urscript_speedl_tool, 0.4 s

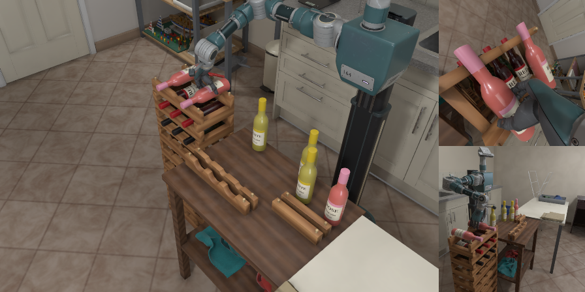R -47 987 1460, 47 88 -3, -69 38 61, 52, tips 22 12 127, 26 80 127, 3 78 125, -18 73 121, -30 92 108. Base. Camera 1146, -1 67 74, 100 1 0

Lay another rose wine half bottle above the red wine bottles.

speedl(in_tool([0.002, 0.004, 0.009, 0.00, 0.00, 0.00]), a=5)
rq_move(156)
set_thumb([0.000, 0.000, 0.000])
set_index([0.000, 0.000, 0.000])
set_middle([0.000, 0.000, 0.000])
set_ring([0.000, 0.000, 0.000])
set_little([0.000, 0.000, 0.000])
set_base([0.000, 0.000, 0.000])
